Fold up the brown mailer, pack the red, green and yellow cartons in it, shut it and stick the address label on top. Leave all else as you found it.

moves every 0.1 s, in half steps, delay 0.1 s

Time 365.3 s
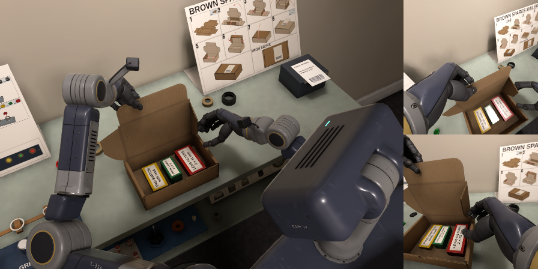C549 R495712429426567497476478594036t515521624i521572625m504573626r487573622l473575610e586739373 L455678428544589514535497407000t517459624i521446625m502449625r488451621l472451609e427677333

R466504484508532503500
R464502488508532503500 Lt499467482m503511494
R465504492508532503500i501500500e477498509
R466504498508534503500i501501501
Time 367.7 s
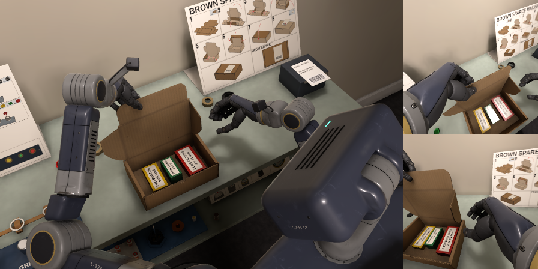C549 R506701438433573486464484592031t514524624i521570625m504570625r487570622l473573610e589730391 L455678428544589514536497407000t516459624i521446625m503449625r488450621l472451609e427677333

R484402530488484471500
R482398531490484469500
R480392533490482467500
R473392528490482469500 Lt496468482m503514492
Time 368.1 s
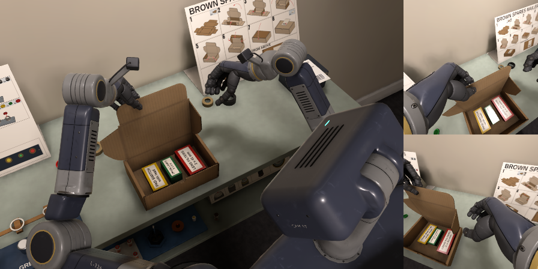C549 R504683444452584474452500588031t514524624i521570625m504570625r487570622l473573610e584708412 L455678428544589514536497407000t516459624i521446625m502449625r488451621l472451609e427677333

R455418510493486479500
R435450494497492488500e443420513
R419474482499498494500e448450501 Lm501513493
R414488475
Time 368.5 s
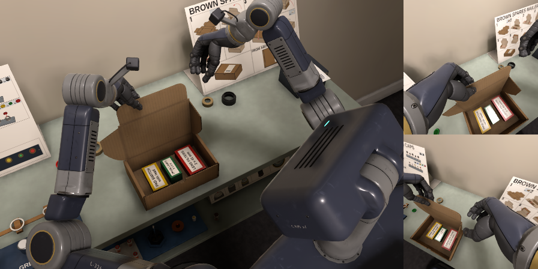C549 R493667445467588465445512582031t514524624i521570625m504570625r487570622l473573610e571681422 L455678428544589514536497407000t516459624i521446625m504449625r488451621l472451609e427677333

R414498473 Lt495468483m500512494
R426506475 Lm496509495
R453524480
R480540486 Lm497510494
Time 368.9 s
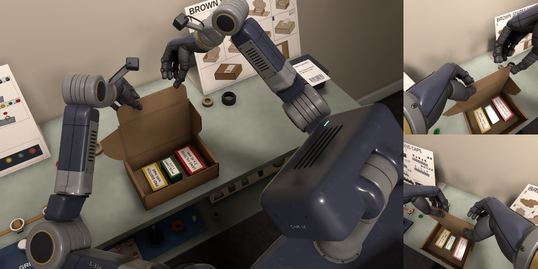C549 R475669439468588466445512583031t515524624i521570625m504570625r487570622l473573610e559677419 L455678428545588514536497407000t515459624i521446625m505448626r488451621l472451609e427677333

R491550489 L498520496496500500500m500513493
R493546491 L498520496
R495526493
Lm497511494
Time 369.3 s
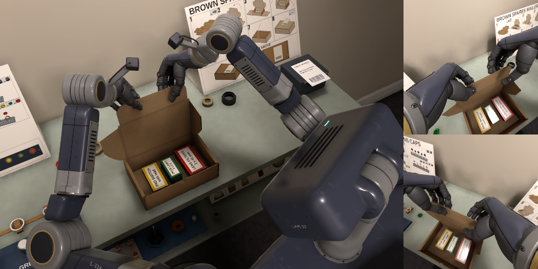C549 R473678437467588466445512583031t515524624i521570625m504570625r487570622l473573610e559684418 L455678428545588514535496407000t516459624i521447625m508449625r488451621l472451609e427677333

hold
hold
R500500500 Lt496468483m500513493
hold
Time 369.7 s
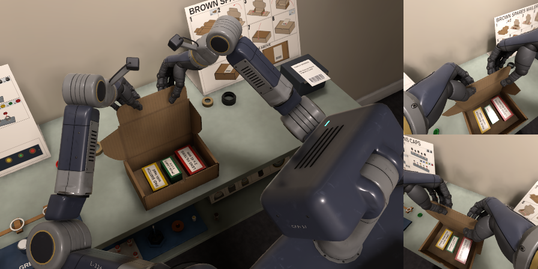C549 R473678437467588466445512583031t515524624i521570625m504570625r487570622l473573610e559684418 L455678428545588514535496407000t515459624i521446625m504448625r488451621l472451609e427677333

R498502500
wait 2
Rt500501500i500499500m500499500r500499500 Lt499470484i499519490m498512493
Rt500505500i500495500m500495500r500494500l500496500 L498514496t497485494i499509496m498506497r500501499
Ri500495500 L498510498t499500500i501500500m499500500r500499500
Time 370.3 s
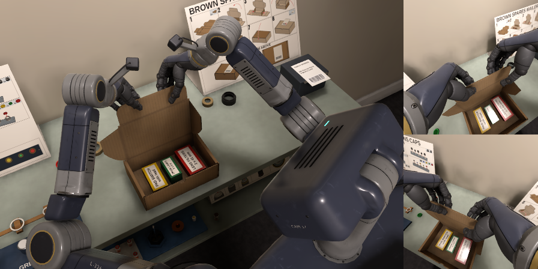C549 R473678437467588466445512583030t515524624i521569625m504569625r487570622l473573610e559684418 L455678428545588513535496407000t516459624i520447625m508448625r488451621l472451609e427677333

Rt500505500i500495500m500495500r500494500l500496500 L500506498t499502500i501498500m500498500r500498500l500498500
Rt500504500i500495500m500495500r500494500l500495500 L498496496t499503500i501497500m501497500r500497500l500496500
Rt500504500i500495500m500495500r500494500l500495500 L493468491t500503500i500496500m501496500r500496500l500495500
Rt500504500i500494500m500495500r500494500l500494500 L484442486t500508500i500491500m501492500r500492499l500488500
